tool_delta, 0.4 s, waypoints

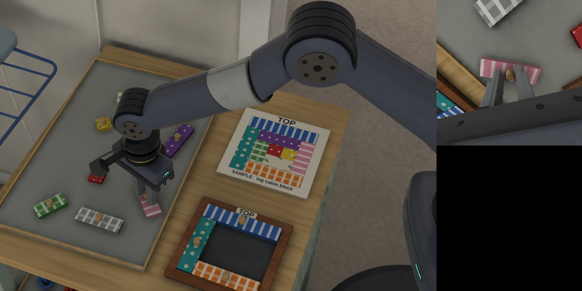R -126 1031 747, -1 100 0, -77 -1 64, 20. Base. Camera 1060, 1 77 64, 100 -1 0

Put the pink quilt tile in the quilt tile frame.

R500500500500500500480
